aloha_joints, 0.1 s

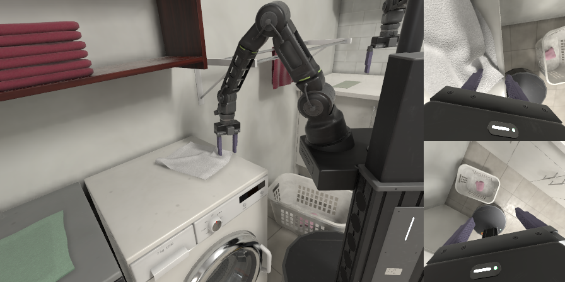R joints 91 -28 85 101 8 79 -8, 434 -197 1144, 0 0 -100, 0 -100 0, 110. L joints 63 3 -3 128 -22 29 -23, 188 538 870, -3 7 -100, 42 -90 -7, 62. Torso joints 580. Camera -745 458 1377, 89 14 -43, 11 -99 -10
[1.101, 0.051, -0.052, 2.235, -0.386, 0.513, -0.405, 0.56, 1.592, -0.493, 1.484, 1.765, 0.146, 1.382, -0.135, 1.00, 0.580]

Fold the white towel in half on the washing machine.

[1.100, 0.062, -0.054, 2.234, -0.393, 0.503, -0.400, 0.56, 1.592, -0.494, 1.484, 1.765, 0.146, 1.382, -0.135, 1.00, 0.580]
